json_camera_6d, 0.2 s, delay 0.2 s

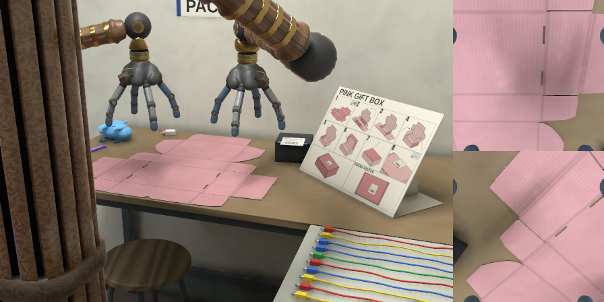R 64 -91 1649, 1 95 32, -94 -10 34, 195, tips 0 -110 179, 109 0 179, 0 109 179, -109 0 179. L -263 -107 1696, 1 95 32, -91 14 -39, 195, tips 0 110 179, 110 0 179, 0 -110 179, -110 0 179. Base. Camera 626, -1 -95 -32
{"right": {"position": [0.064, -0.091, 1.649], "rotation": [-0.354, 0.300, -0.886, -0.935, -0.105, 0.339], "gripper": 0.195, "thumb": [0.000, -0.110, 0.179], "index": [0.109, 0.000, 0.179], "middle": [0.000, 0.109, 0.179], "ring": [-0.109, 0.000, 0.179]}, "left": {"position": [-0.263, -0.107, 1.696], "rotation": [0.417, 0.285, -0.863, -0.909, 0.144, -0.391], "gripper": 0.195, "thumb": [0.000, 0.110, 0.179], "index": [0.110, 0.000, 0.179], "middle": [0.000, -0.110, 0.179], "ring": [-0.110, 0.000, 0.179]}, "base": [0.000, 0.000, 0.000]}

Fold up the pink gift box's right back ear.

{"right": {"position": [0.064, -0.051, 1.663], "rotation": [-0.354, 0.300, -0.886, -0.935, -0.105, 0.338], "gripper": 0.195, "thumb": [0.000, -0.110, 0.179], "index": [0.109, 0.000, 0.179], "middle": [0.000, 0.109, 0.179], "ring": [-0.109, 0.000, 0.179]}, "left": {"position": [-0.262, -0.067, 1.709], "rotation": [0.417, 0.285, -0.863, -0.909, 0.144, -0.391], "gripper": 0.195, "thumb": [0.000, 0.110, 0.179], "index": [0.110, 0.000, 0.179], "middle": [0.000, -0.110, 0.179], "ring": [-0.110, 0.000, 0.179]}, "base": [0.000, 0.000, 0.000]}
